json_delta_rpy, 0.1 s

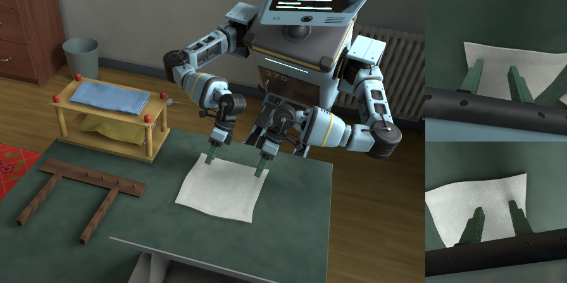R 594 -75 33, 38 -11 -92, -91 -23 -35, 41. L 552 92 31, 37 -11 -92, 91 22 34, 41. Base. Camera 1510 394 981, -68 -35 -65, -50 86 7

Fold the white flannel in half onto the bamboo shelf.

{"right": {"position": {"x": 6.5, "y": -2.0, "z": 0.7}, "rotation": {"roll": 0.6, "pitch": 1.7, "yaw": 0.2}, "grip": 0.38}, "left": {"position": {"x": 5.9, "y": 1.5, "z": 0.6}, "rotation": {"roll": 0.5, "pitch": 1.8, "yaw": 0.3}, "grip": 0.38}}
